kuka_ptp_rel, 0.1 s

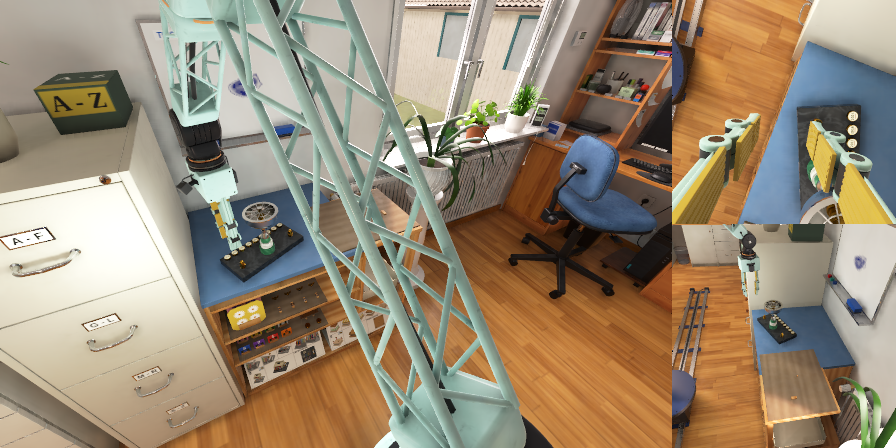R joints -6 35 103 0 43 90, 783 84 255, 0 0 -100, 99 11 0, 60. Torso joints 174. Base. Camera 53 164 817, 67 -42 -62, -54 -84 0

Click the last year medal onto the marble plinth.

END
